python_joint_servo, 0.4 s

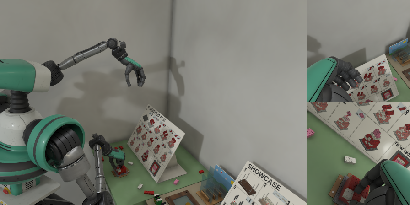R joints 12 24 -36 123 -12 -98 67, 421 -144 40, 2 1 -100, 87 -50 2, 4, tips 15 34 124, 16 60 125, 7 45 63, -10 43 56, -22 42 51. L joints 125 -11 -81 35 111 -79 26, 509 -197 500, -27 -22 -94, -82 57 10, 45, tips 15 -17 124, 21 -77 125, 4 -77 125, -13 -77 122, -28 -80 109. Torso joints 267. Base. Camera -427 -862 878, 79 47 -38, 52 -85 3
right.servo_j([0.208, 0.423, -0.626, 2.150, -0.208, -1.714, 1.165])
right.gripper.move(0.004)
right.move_thumb(0.015, 0.034, 0.124)
right.move_index(0.016, 0.060, 0.125)
right.move_middle(0.007, 0.045, 0.063)
right.move_ring(-0.010, 0.043, 0.056)
right.move_little(-0.022, 0.042, 0.051)
left.servo_j([2.179, -0.200, -1.419, 0.618, 1.945, -1.375, 0.453])
left.gripper.move(0.045)
left.move_thumb(0.015, -0.017, 0.124)
left.move_index(0.021, -0.077, 0.125)
left.move_middle(0.004, -0.077, 0.125)
left.move_ring(-0.013, -0.077, 0.122)
left.move_little(-0.028, -0.080, 0.109)
torso.move(0.267)
base.move(0.000, 0.000, 0.000)

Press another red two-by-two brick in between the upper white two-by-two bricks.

right.servo_j([0.209, 0.425, -0.615, 2.133, -0.191, -1.701, 1.159])
right.gripper.move(0.000)
right.move_thumb(0.016, 0.044, 0.121)
right.move_index(0.018, 0.050, 0.122)
right.move_little(-0.022, 0.041, 0.051)
left.servo_j([2.179, -0.208, -1.418, 0.603, 1.946, -1.377, 0.446])
left.move_index(0.021, -0.078, 0.125)
left.move_little(-0.028, -0.079, 0.109)
